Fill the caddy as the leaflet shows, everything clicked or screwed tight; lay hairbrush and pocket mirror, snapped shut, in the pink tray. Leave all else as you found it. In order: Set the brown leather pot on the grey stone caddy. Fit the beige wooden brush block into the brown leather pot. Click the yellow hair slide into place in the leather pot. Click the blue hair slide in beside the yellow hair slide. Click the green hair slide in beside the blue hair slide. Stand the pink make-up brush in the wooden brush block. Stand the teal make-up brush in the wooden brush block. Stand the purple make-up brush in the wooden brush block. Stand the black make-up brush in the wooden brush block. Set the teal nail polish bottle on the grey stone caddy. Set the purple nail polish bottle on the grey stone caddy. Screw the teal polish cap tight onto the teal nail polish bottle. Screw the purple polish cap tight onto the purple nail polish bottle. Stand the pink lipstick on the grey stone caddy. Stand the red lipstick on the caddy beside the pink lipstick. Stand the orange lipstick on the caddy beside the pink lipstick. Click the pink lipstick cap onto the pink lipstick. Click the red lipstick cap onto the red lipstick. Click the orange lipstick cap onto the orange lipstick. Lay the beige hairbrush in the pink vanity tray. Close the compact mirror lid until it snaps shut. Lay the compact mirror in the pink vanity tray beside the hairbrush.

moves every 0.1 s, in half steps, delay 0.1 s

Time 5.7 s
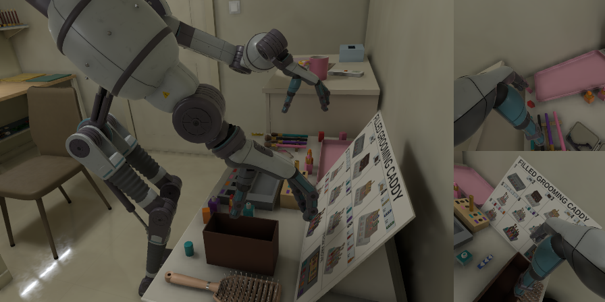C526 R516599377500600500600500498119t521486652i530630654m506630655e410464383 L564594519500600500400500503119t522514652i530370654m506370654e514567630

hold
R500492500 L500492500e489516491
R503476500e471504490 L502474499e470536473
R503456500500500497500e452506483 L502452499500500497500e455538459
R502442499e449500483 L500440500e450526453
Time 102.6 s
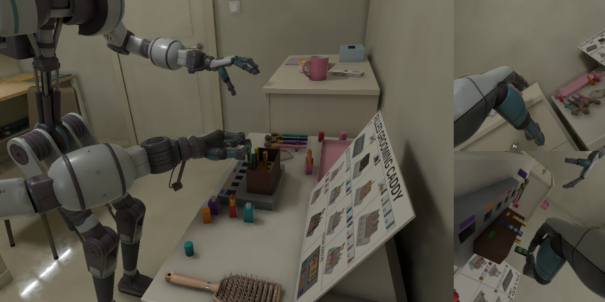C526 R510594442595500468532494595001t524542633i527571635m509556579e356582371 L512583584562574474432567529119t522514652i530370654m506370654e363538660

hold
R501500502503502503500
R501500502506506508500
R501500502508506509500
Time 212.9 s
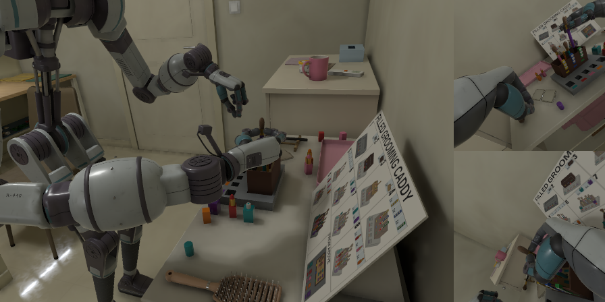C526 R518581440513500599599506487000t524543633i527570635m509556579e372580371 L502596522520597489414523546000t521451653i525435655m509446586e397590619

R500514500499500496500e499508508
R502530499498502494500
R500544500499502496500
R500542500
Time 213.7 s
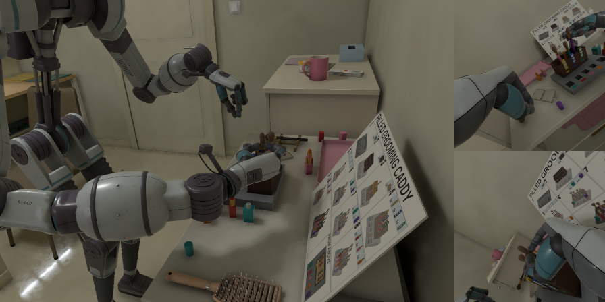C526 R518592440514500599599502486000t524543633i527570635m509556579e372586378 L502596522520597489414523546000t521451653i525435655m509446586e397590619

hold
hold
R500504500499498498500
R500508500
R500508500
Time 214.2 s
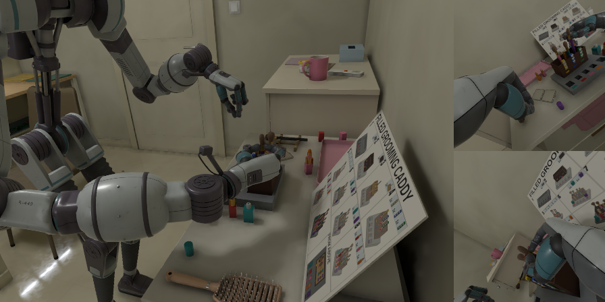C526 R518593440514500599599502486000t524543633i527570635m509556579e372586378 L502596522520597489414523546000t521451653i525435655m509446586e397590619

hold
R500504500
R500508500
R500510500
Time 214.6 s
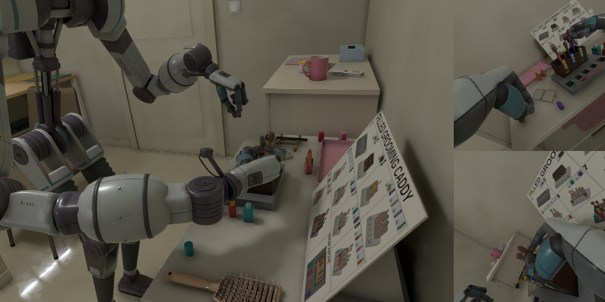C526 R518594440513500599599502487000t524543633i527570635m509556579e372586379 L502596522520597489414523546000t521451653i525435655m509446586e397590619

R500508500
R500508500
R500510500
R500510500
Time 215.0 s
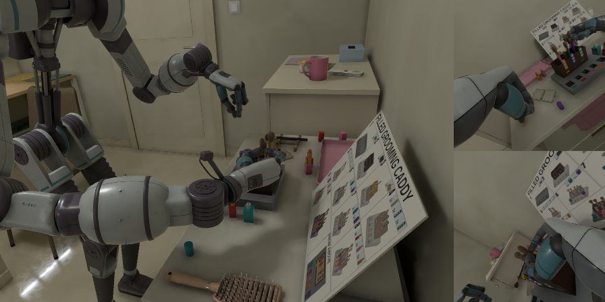C526 R518596440513500599599502487000t525543633i527570635m509556579e372587380 L502596522520597489414523546000t521451653i525435655m509446586e397590619

R500508500
hold
hold
hold
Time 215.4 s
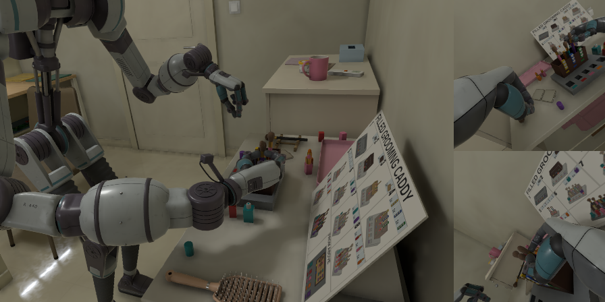C526 R518597440513500599599502487000t525543633i527570635m509556579e372588381 L502596522520597489414523546000t521451653i525435655m509446586e397590619

hold
R500508500
R500518500e503502503
R500522500
R502518499
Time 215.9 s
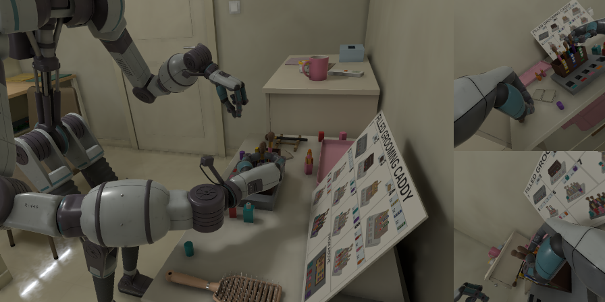C526 R518600440513500599599502487000t525543633i527570635m509556579e373588381 L502596522520597489414523546000t521451653i525435655m509446586e397590619

R500512500
hold
hold
Rt500502499i500498499
Rt499500500i500499500
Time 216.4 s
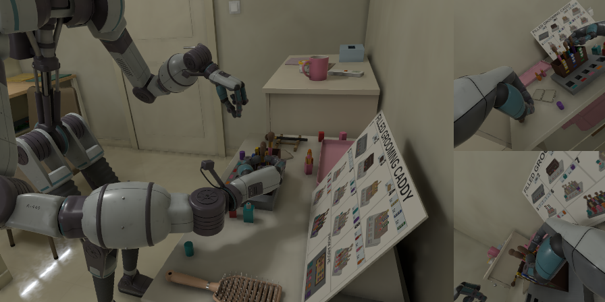C526 R518601440514500599599501486000t525543633i527570635m509556579e373589382 L502596522520597489414523546000t521451653i525435655m509446586e397590619

Rt500499500i500501500
hold
Rt501499500i500501500
Ri500501500
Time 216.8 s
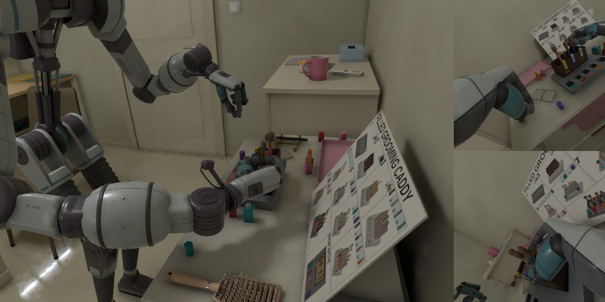C526 R518601440514501599599501486001t524542634i527572635m509556579e373589382 L502596522520597489414523546000t521451653i525435655m509446586e397590619

Rt500495500i499506500m500500501
Rt500494500i499507500m500501505
Rt499496500m500498510
Rt500499500m500499508
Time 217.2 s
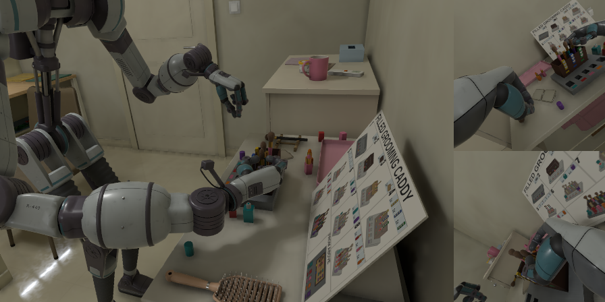C526 R518601440514501599599501486009t524537634i526578635m509556582e373588382 L502596522520597489414523546000t521451653i525435655m509446586e397590619

Ri500501500m500500512
Rm500500510
Rm500501509
hold
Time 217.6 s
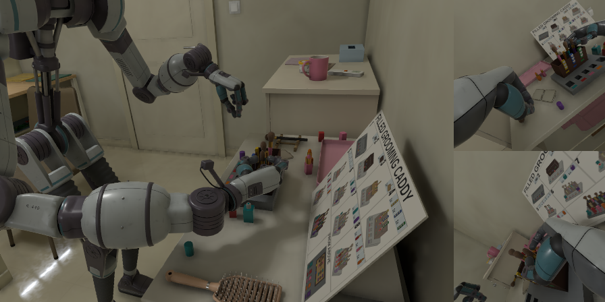C526 R518601439514501599599501486009t524537634i526580635m509554594e373588382 L502596522520597489414523546000t521451653i525435655m509446586e397590619

Rm500501504
Rm500501501
Rm499501500
Rm499501498
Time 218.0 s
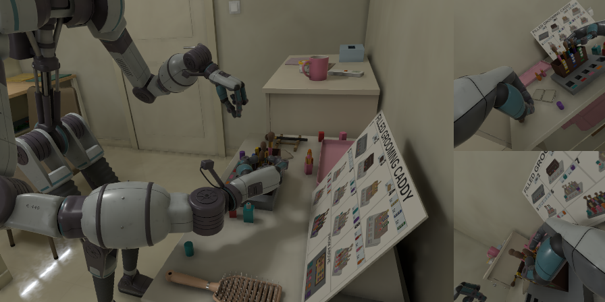C526 R518601440514501599599501486010t524537634i526580635m509555599e373588382 L502596522520597489414523546000t521451653i525435655m509446586e397590619

R500502494
R499500483m500501498
R495498470m500500499
R495496460m501500498
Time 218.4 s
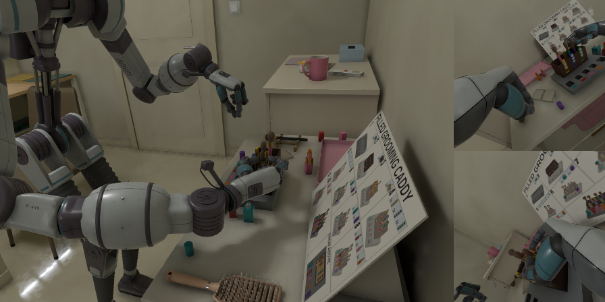C526 R518601438514501599599501486010t524537634i526580635m508555597e373588382 L502596522520597489414523546000t521451653i525435655m509446586e397590619

R494496458m501499498
R495496463m500499498
R496496474m500499498
R500496487
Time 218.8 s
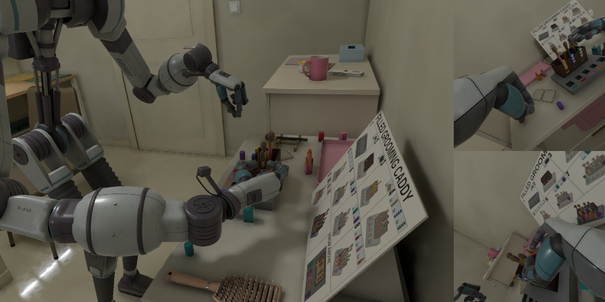C526 R517601430514501599599502486010t524537634i526580635m509555594e371587379 L502596522520597489414523546000t521451653i525435655m509446586e397590619

R499500496
hold
hold
hold
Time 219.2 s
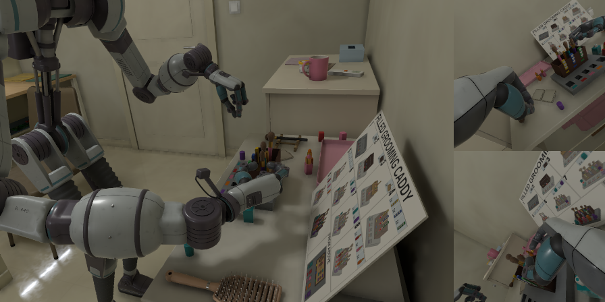C526 R516600428513500599599502487010t524537634i526580635m509554593e371587379 L502596522520597489414523546000t521451653i525435655m509446586e397590619

R489486493492502499500 L507500502496492501500t500499499i500501500
R476472484482506497500e464470454 L514500504493482501500t500503500i499496501m500500503
R463458471474510494500e446454436 L519500507490474501500t500508500i499491500m500500506
R454454468471512493500 L522500508489468499500t501509501i499490500m500500507
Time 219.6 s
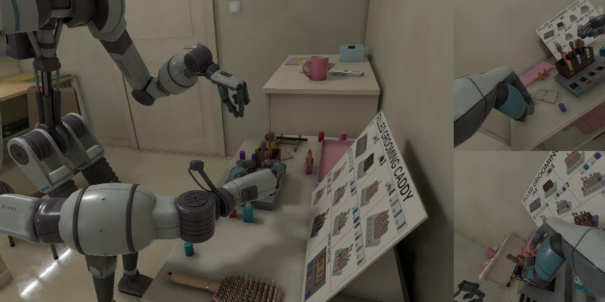C526 R514597426516509598599499484010t524537634i526580635m509554593e368584375 L504596522520597487411524538000t521453653i525432655m509446588e396592616

R452448465466514494500 L528500508487464500500
R452446465465514493500 L531500508487462500500t500502500
R451444463464514491500 L535500510487462500500i499500500
R449448467465512493500 L535502510487464500500
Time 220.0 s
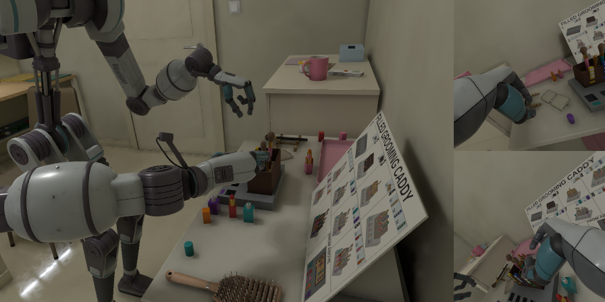C526 R504587419527530591596489475010t524537634i526580635m509554593e354570359 L510596524523596483404525513005t521460653i524424655m509446593e392600603

R454452471466512494500 L533500508489466499500
R461462473471510496500 L531502508489468499500
R467472476476508497500e483384443 L528500508492474499500
R475482482483506496500e483430470 L521500506494480500500
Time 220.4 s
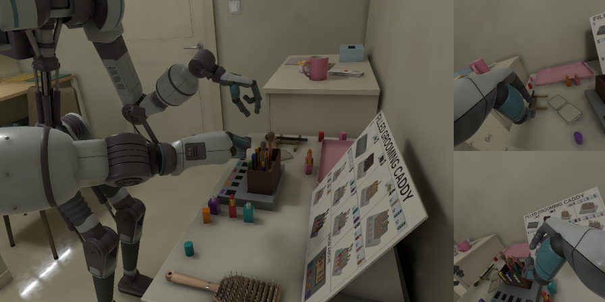C526 R495579412536549579593479470010t524537634i526580635m509554593e346544342 L517596526527594480404525488004t521460653i524424655m509446593e390606588

R481488490487504498500e479474491 L515500503497486500500
R485488494490504498500e475504505 L513498502496488498500
R485492494489504499500e472516508 L512500505497488500500
R484494493487504498500e471516509 L511500504497488500500
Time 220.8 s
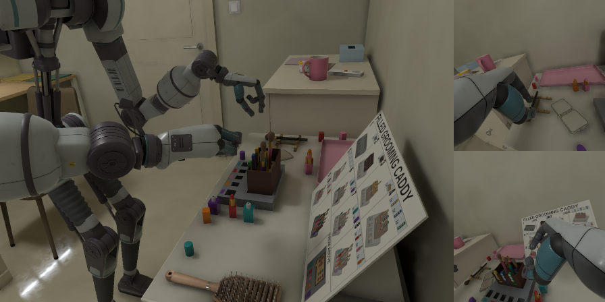C526 R492577410540555573592474469010t524537634i526580635m509554593e341535339 L520596526529593480406524477004t521460653i524424655m509446593e391608581

R485492489487504498500 L514500501497488500500
R479490484483506496500e459512511 L521500503494482500500e510504471
R465494477476510497500e448512513 L528504508490474501500e523502483
R458494475471512493500e438514516 L532502510487470500500e531502484
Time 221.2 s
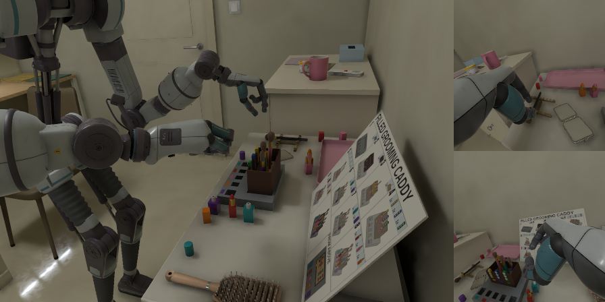C526 R487575406545564563589468468010t524537634i526580635m509554593e332539341 L525596527532593479410522463004t521460653i524424655m509446593e394609575

R457498474468512493500 L535502510489468499500e535500486
R457504474468512493500 L536506509489468499500e535498486
R455512472466514494500 L539512509487466500500e537496487
R453522469465514493500 L537520510487464500500e537496487
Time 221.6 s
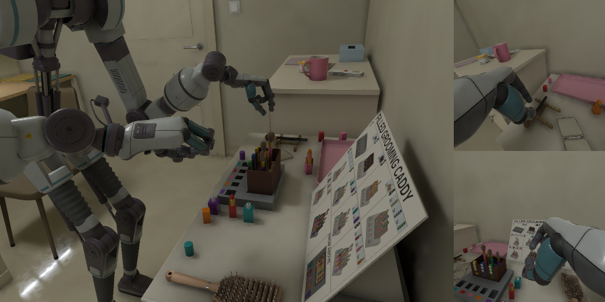C526 R479576400552572545585458469010t524537634i526580635m509554593e322542345 L531597529536591478419519445004t521460653i524424655m509446593e399609573

R450530469464514491500 L536524509487462500500e538496486
R450536469462514493500 L535528507487462500500e538494489
R451538470464514494500 L535532507487464500500e532496478
R455540472466514494500 L532538507487466500500e527498477
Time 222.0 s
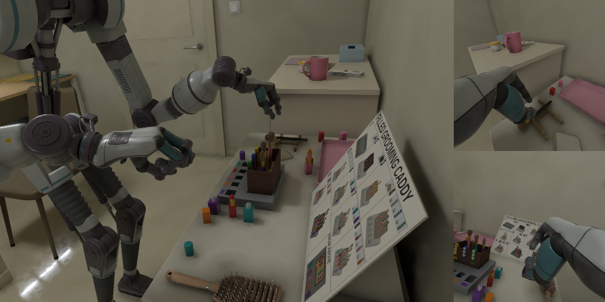C526 R469582392560577520579445473010t524537634i526580635m509554593e307551355 L539602531541589479437512423004t521460653i524424655m509446593e406608571

R458538475469514495500 L526542506488468502500e527496488
R462532477471512493500 L524540506490470501500e530492501
R468528480475510495500 L521536506492474499500e528492505
R470528483479508497500 L517540504493478501500e519496494
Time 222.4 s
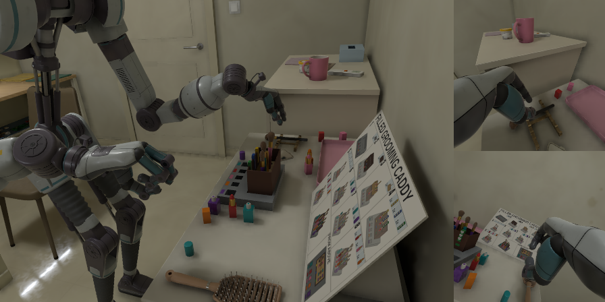C526 R460589385564576496574436479010t524537634i526580635m509554593e292564374 L545611533546587482457503410004t521460653i524424655m509446593e413607568

R477522485482508497500 L514532504493482501500e514498491
R482516489485506497500 L511522501496486501500e513496494
R489512493 L504516502498492501500e507498499
Le504500499
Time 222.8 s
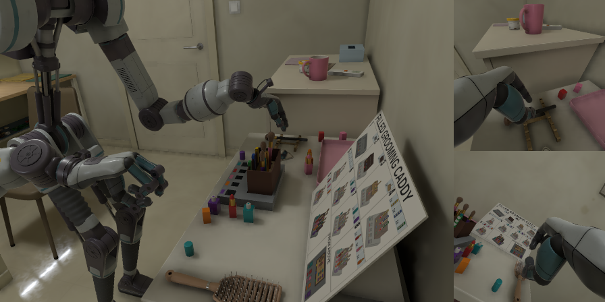C526 R456593382565574485572433483010t524537634i526580635m509554593e288569382 L548616533547587483466500406004t521460653i524424655m509446593e415607567

L500502500
hold
hold
hold
L499518498
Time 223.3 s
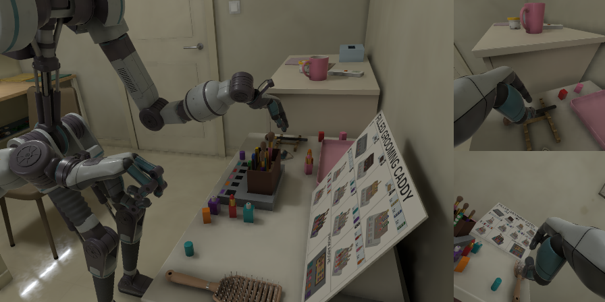C526 R456593382565574485572433483010t524537634i526580635m509554593e287569383 L548616533547587483467500406004t521460653i524424655m509446593e416607567

L499536498
L499546498497500500500
L499540498e487502503
L497534500e491500505
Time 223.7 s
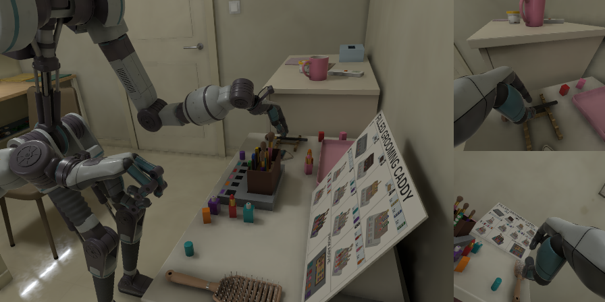C526 R456593382565574485572433483010t524537634i526580635m509554593e288569383 L548623533547587483467499406004t521460653i524424655m509446593e414607567

L498524501
L500516500
hold
L500500500
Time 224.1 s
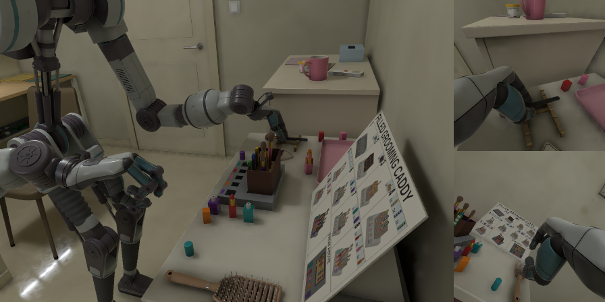C526 R456593382565574485572433483010t524537634i526580635m509554593e288569383 L548628533547586482467499406004t521460653i524424655m509446593e412608567

hold
Lt500499501i500503500
Lt500496501i501506500
Lt500501500i501506500
Lt500497499i500502499
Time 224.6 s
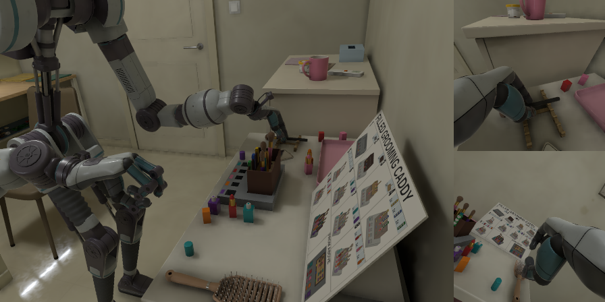C526 R456593382565574485572433483010t524537634i526580635m509554593e288569383 L547628533547586482467499406002t521459654i524427656m509446593e412608567

Lt501494498i501505498m500500498
Lt500490498i501507498m500501496
Lt500493499i501506499
Lt500495499i501505499m500500496
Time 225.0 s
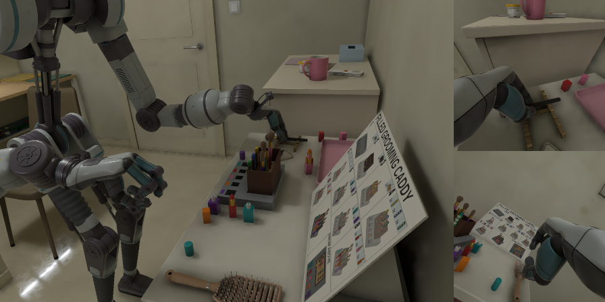C526 R456593382565574485572433483010t524537634i526580635m509554593e288569383 L547628533547586482467499406000t522457653i524429655m509447590e412608567

Lm500500496
Lm500500496
Lm500499497
L500498500
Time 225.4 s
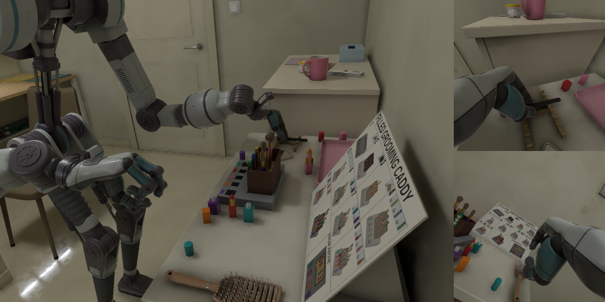C526 R456593382565574485572433483010t524537634i526580635m509554593e288569383 L547628533547586482467499406000t522457653i525429655m509446585e412608567

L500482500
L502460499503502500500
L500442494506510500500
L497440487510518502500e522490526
